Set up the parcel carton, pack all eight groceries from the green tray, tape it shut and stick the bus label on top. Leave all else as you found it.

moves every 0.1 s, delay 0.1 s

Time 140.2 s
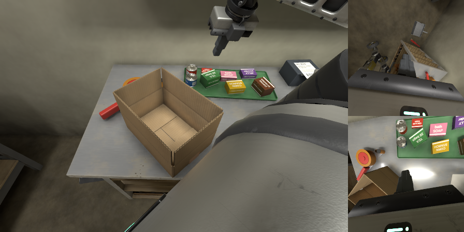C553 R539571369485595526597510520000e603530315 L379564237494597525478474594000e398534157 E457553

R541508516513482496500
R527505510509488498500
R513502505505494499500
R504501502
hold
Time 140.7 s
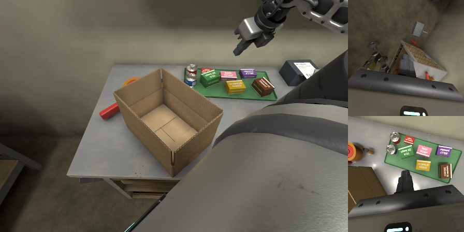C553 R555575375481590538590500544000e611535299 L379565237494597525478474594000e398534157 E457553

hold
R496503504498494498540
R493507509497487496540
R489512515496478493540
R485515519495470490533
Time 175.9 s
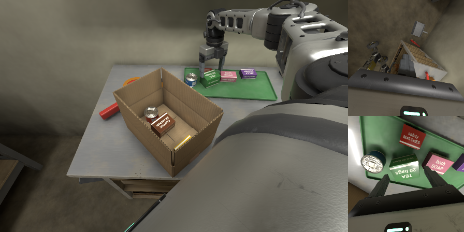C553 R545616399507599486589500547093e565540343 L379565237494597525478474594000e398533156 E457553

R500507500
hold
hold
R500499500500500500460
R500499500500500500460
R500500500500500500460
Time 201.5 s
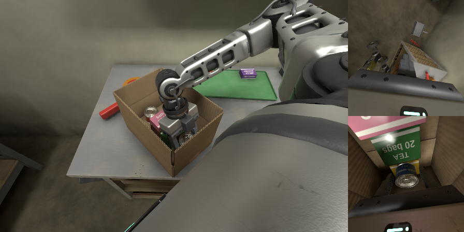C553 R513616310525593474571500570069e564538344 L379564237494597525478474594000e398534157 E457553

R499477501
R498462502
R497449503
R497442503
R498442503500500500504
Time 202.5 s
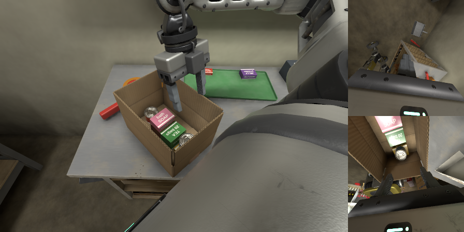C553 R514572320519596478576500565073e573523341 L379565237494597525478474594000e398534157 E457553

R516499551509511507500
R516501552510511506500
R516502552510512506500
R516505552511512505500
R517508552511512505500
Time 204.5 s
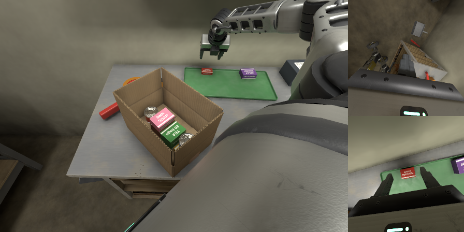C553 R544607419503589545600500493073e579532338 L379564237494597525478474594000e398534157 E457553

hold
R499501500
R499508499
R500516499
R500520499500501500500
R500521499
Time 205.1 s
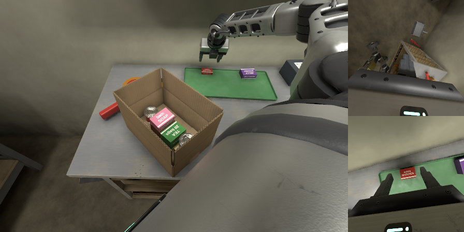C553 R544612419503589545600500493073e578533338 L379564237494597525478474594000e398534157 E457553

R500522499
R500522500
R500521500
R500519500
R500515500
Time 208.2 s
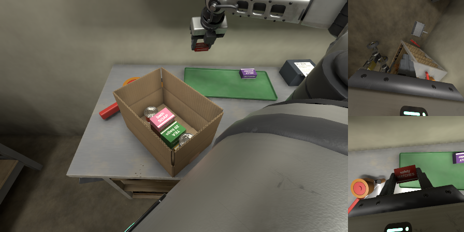C553 R526581397492589545599500517053e589528330 L379564237494597525478474594000e398534157 E457553

R469480464500488500500
R469485464499488500500
R470490463499488500500
R470494463499488500500
R470498464499488500500e489495508
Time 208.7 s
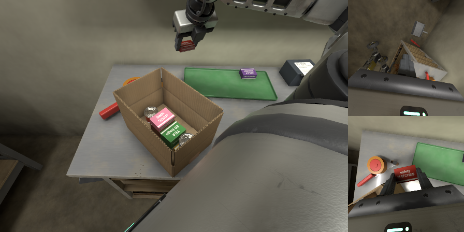C553 R510571377483589542592500538053e588527331 L379564237494597525478474594000e398534157 E457553

R470500464500488500500e487494509 Le500495499
R470501464500488500500e485495510
R470500464500488500500
R470500464499488500500
R472502465499489500500
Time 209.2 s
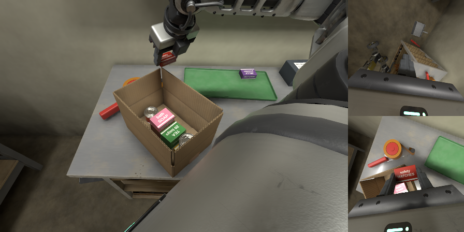C553 R494570357474589538581499558053e580525337 L379565237494597525478474594000e398533156 E457553

R476510471500491500500
R481520478500493501500
R490536487500495501500e490506504
R497548495500498500500e494511503
R499551500
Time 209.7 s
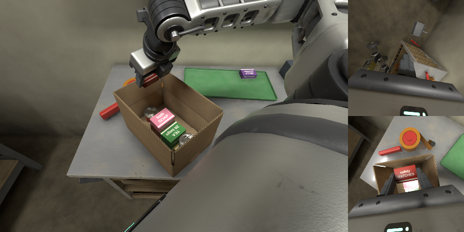C553 R483580343468589533571500570053e570526342 L379565237494597525478474594000e398533156 E457553

R499551502
R498547503
R497542504
R496535505
R496529504
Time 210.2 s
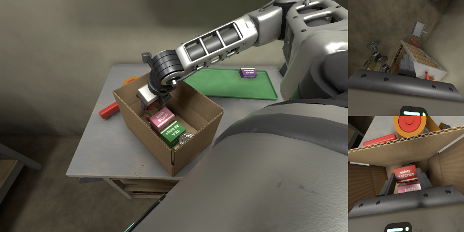C553 R481605344468589533571500570053e565534343 L379564237494597525478474594000e398533157 E457553

R498520502
R499511501e496501501
R500506501
R500504500
hold
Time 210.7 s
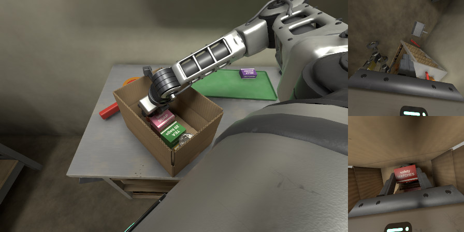C553 R480616345468589533571500570053e562538344 L379564237494597525478474594000e398533157 E457553

hold
hold
R500500500500500500516
hold
hold
hold
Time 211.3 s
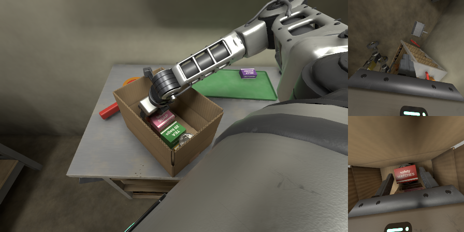C553 R480616345468589533571500570069e562539344 L379564237494597525478474594000e398533157 E457553

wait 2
R501490500
R501477499
R502461498
R502449497
R503443497
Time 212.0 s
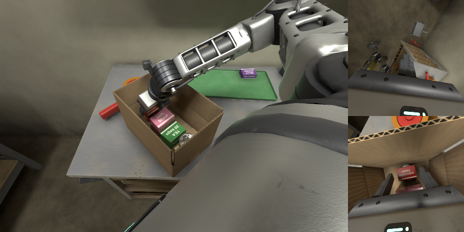C553 R481607345468589533571500570069e565535343 L379564237494597525478474594000e398533156 E457553

R503442497500500500519e511478497 Le500500500
R506444500e513479495
R512449504499502500500e516485493
R525465513499505499500e526492487 Le500501500
R538482522499507499500
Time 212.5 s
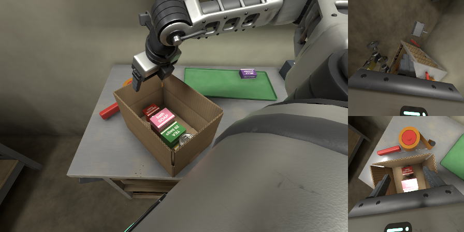C553 R484577344468589533572500569088e573526341 L379565237494597525478474594000e399534156 E457553

R546493528499508499500
R548497530499509499500
R549501530499510499500
R549503531499510499500
R549505531499509499500
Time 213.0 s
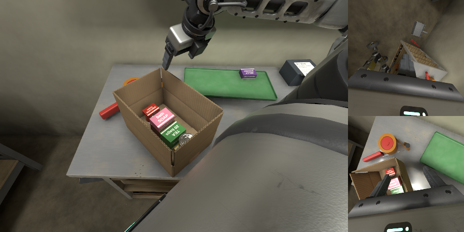C553 R508571359475590535582500557088e593527327 L379564237494597525478474594000e398534157 E457553

R549506531499509499500
R549508531499509499500
R549511530499509499500e512506481
R549514530499510499500
R549516531499510499500
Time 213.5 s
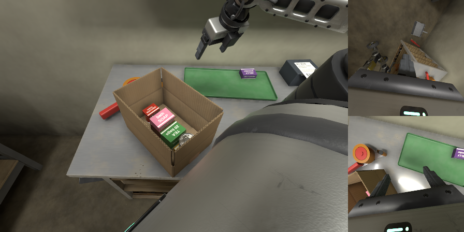C553 R535575376482591537590501543088e604530314 L379564237494597525478474594000e398534157 E457553

R549519530499509499500
R549520530499509499500
R549522530499509499500e498502502
R548525530499509499500e497504504
R548528531500509500500
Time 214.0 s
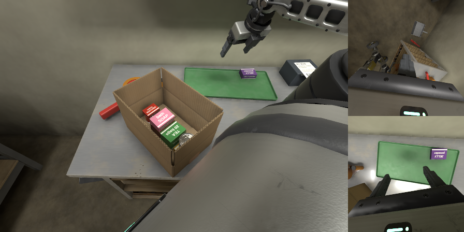C553 R562586393490593537597500526088e606531311 L379564237494597525478474594000e398534157 E457553

R548530531500510500500
R547532530499509499500
R545533528499508499500
R535526523499507500500
R523517516500505500500
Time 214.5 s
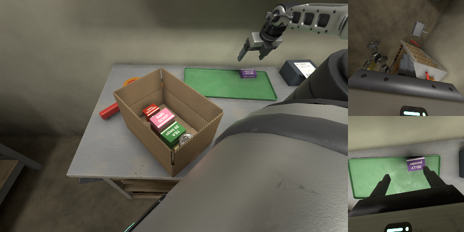C553 R588603409496593536600500509088e599530321 L379565237494597525478474594000e398534156 E457553

R510508508
R503503503
hold
hold
R500508500
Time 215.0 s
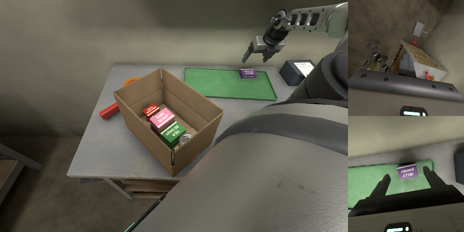C553 R595608413498593536600500505088e594530327 L379565237494597525478474594000e398534157 E457553

R500516500
R500520500
R500521501
R500521500
R500521500
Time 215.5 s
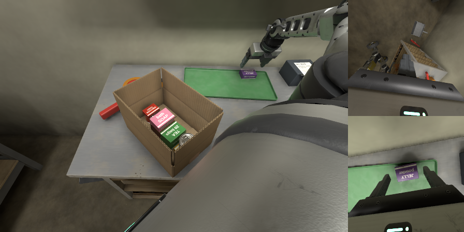C553 R595616414498593536600500505088e590532330 L379565237494597525478474594000e398534157 E457553

R500521500
R500520500
R500515500
R499510500
R500505500
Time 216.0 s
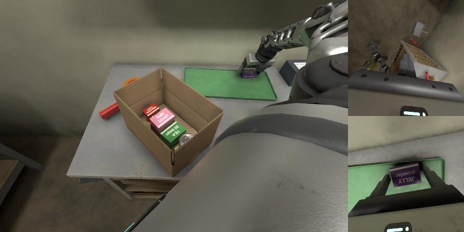C553 R595626413498593536600500505088e584536334 L379565237494597525478474594000e398534156 E457553

hold
R500500500
R500500500500501500460
R500500500500501500460
R500500500500500500460
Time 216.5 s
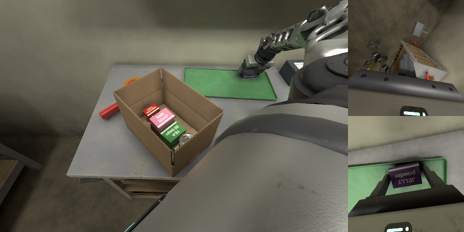C553 R595628414498593536600500504083e583537334 L379565237494597525478474594000e398534157 E457553

R500500500500500500490
R500500500500500500490
R500500500500500500490
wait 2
R500491500
R499481500
R499466498500498500500
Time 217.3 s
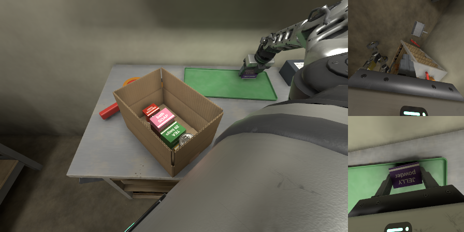C553 R595626413498593536600500504069e584536334 L379565237494597525478474594000e398534156 E457553

R496456495500495500500
R489455488500487500500
R481459482500478500500
R477465478500471500500
R474470475500468500500
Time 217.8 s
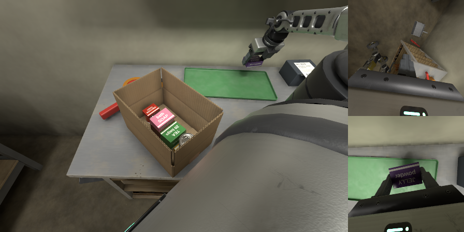C553 R590605409492593535597500523069e598530321 L379565237494597525478474594000e398534157 E457553

R473474473499467500500
R472475473499467500500
R472477474499467501500
R472478473499467501500
R472479473500467501500
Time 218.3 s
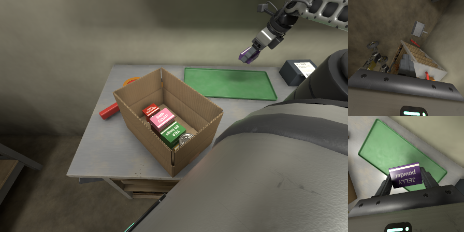C553 R576590395474593524567499574069e606530311 L379565237494597525478474594000e398534157 E457553

R472481473500467500500
R472482473499467500500
R472484473499467500500
R472485474499467501500
R472486474499467501500
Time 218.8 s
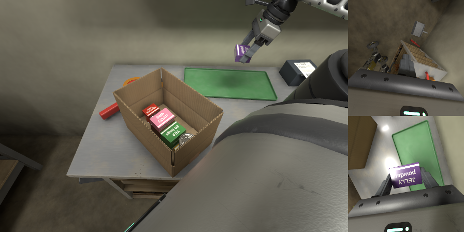C553 R561580380465594505512499599069e607530310 L379565237494597525478474594000e398534157 E457553

R472488474499468500500
R472489473499468500500
R473490473500468500500
R473492474500468500500
R474493474499468500500
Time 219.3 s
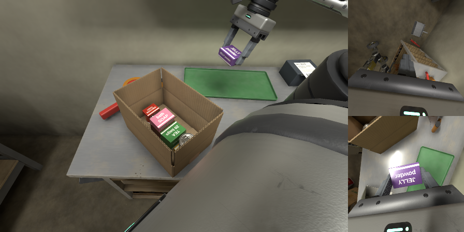C553 R546573365469594483452500588069e604529315 L379565237494597525478474594000e398534157 E457553

R474494474499468500500
R473496474500469500500
R473497474500469500500
R473498474499468501500
R473499474499468500500
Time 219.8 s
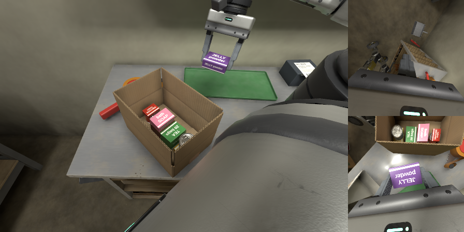C553 R532571351484594469411500545069e597528324 L379565237494597525478474594000e398534157 E457553

R473500474500469500500
R473500474500468500500e475495521 Le499500500
R474500474500468500500e473493520
R474499474500469500500e469492520
R473500474499469500500
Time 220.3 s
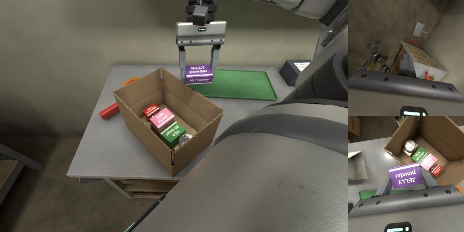C553 R517571337506594465401500485069e583526335 L379565237494597525478474594000e398534157 E457553

R473501474499469500500
R476506476500471500500
R480514479500475501500
R486530487499484501500
R494544494500493500500
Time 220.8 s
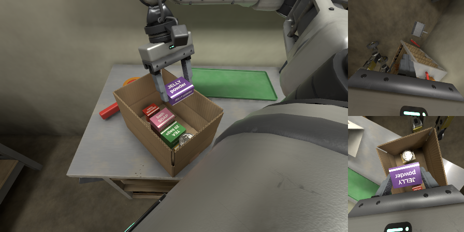C553 R504573323524593473424500435069e563524344 L379564237494597525478474594000e398534157 E457553

R498551499500498500500
R500550500
R500546500
R500542500
R500537500
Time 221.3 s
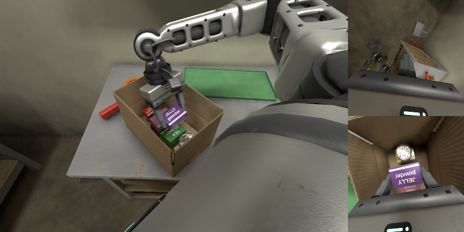C553 R502599321526593474429500430069e558533345 L379564237494597525478474594000e398534157 E457553

R500531501
R500520501
R500511500
R500505500
hold
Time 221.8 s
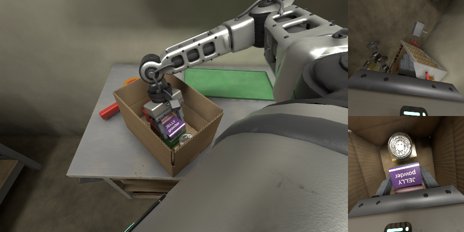C553 R502614322525593474429500430069e556539345 L379564237494597525478474594000e398534157 E457553

hold
R500500500501500500515
hold
hold
R500500500
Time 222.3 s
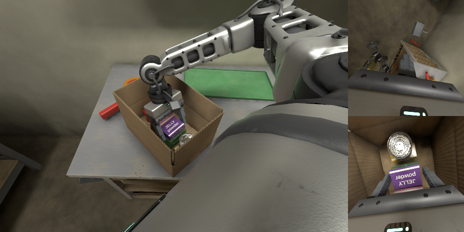C553 R502614321525593475429500430084e556539345 L379564237494597525478474594000e398534157 E457553

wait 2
R500490500
R500478500
R500462500
R500449500
R500442500e505478500
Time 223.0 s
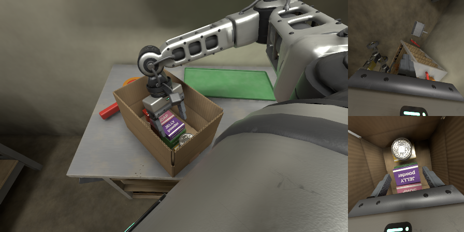C553 R502604322525593475429500430084e558536345 L379564237494597525478474594000e398534157 E457553

R500442500e504476500 Le500496499
R500446500
R500454499
R500470500
R500486500
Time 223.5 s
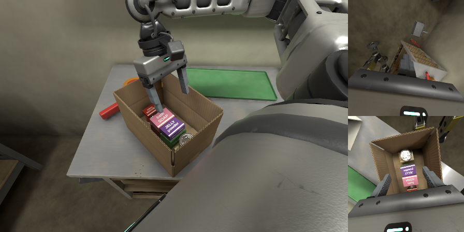C553 R502575322525594475429500430084e560525345 L379565237494597525478474594000e398533156 E457553

R500496500499500500500
hold
R500500500
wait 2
B500500499
B500500496
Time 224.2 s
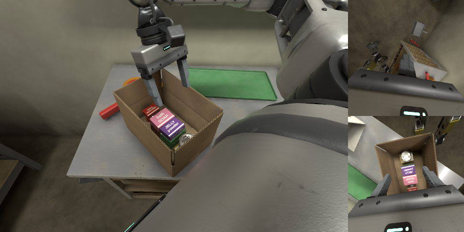C553 R502571322525593474429500430084e560524345 L379565237494597525478474594000e398533156 E457553

B499500493
B499500491
B499500490
B499500488
B499500485
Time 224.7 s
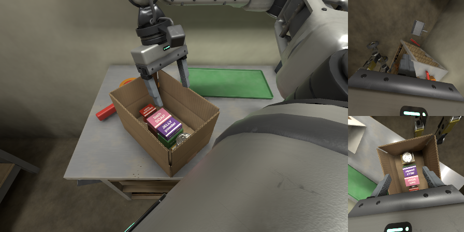C553 R502571322525593474429500430084e560524345 L379565237494597525478474594000e398533156 E457553

B499500484
B499500484
B499500484
B499500483
B499500484
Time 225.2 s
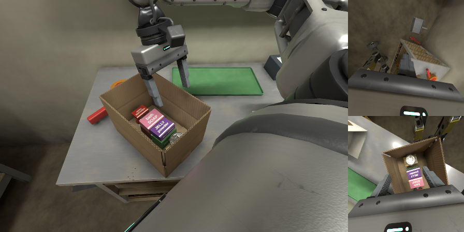C553 R502571322525593474429500430084e560524345 L379565237494597525478474594000e398533156 E457553

B499500485
B499500486
B499500488
B499500490
B500500492
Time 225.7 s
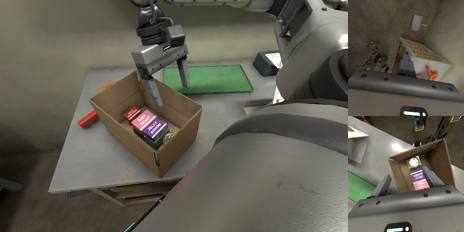C553 R502572322525593474429500430084e560524345 L379565237494597525478474594000e398533156 E457553

B500500495
hold
B499500494
B499500480
R501500500 B498500462
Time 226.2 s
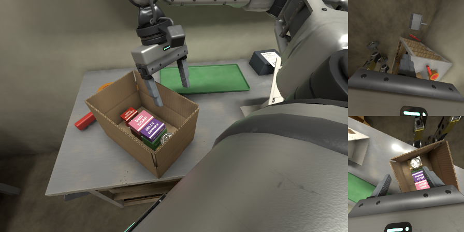C553 R502571322525593474429500430084e560524345 L379565237494597525478474594000e398533156 E457553

L501500502 B496500448
B496500441
R501500500 B496500443
B497500453
B498500468
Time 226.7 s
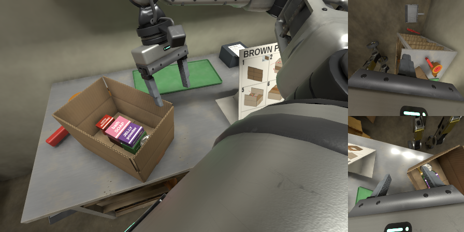C553 R503571322525593474429500430084e560524345 L379565237494597525478474594000e398533157 E457553

R499500499 L499500499 B499501486
L499500498
hold
L500500500
R500500501
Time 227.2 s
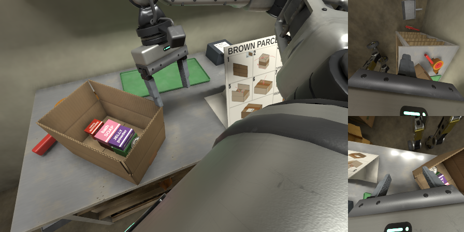C553 R502572321525593474429500430084e560524345 L379565237494597525478474594000e399533156 E457553

hold
hold
hold
hold
R499500499501507500524 L502501505500499500500
R497500499502516500500 L505501511499498499500
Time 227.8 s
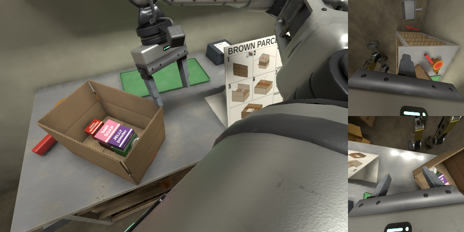C553 R502572322525593474429500430084e560524345 L379565237494597525478474594000e398533156 E457553

R495499498503526499500 L508502519498496499500
R493499498504535499500 L510503526498495498500
R492499498505540499500 L512504529498495498500
R492499498505541498500 L512503529498494498500
R492499498505541497500e508496497 L512503529498494498500
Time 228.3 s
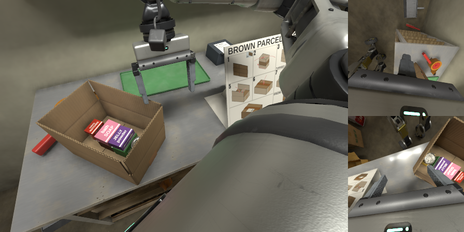C553 R499571321512595471403505476108e565524344 L384566248495597522471478593000e392541170 E457553

R492499498504542496500e507494497 L512502529498494498500e492502532
R492499498504542496500 L513502529499494498500e493497530
R492499499504541495500 L512502529499495498500e494495530
R493499499503541495500 L512502529498495498500e495493529
R493500499503541495500 L512502529498494498500e497493531
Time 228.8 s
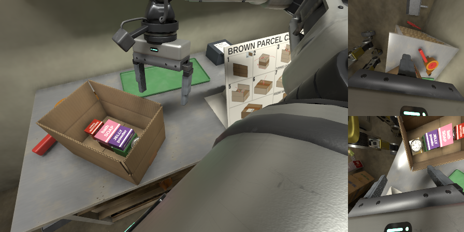C553 R495571320498597476415511552108e567522343 L390567264497598518460482590000e388542188 E457553

R493500499502541494500 L513502530499494498500e499496531
R493500499502541494500 L513503530499494498500e500494530
R493500499502540494500 L512503529499495497500e501492529
R493500499502540493500 L512502529499495497500e503495529
R493501498501541493500 L512502529499494498500e505499530
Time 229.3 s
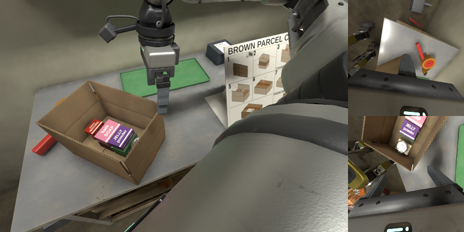C553 R491571319493599485477513596108e565520343 L397569280499599514449487585000e387538205 E457553

R493501499500541493500 L512503529499494498500e506498529
R494502499500541493500 L513503529499495498500e508500530
R494502498499541494500 L513503529499495497500e509500528
R494502498499541494500 L512504529500494497500
R494502497498541494500 L512504530500494498500
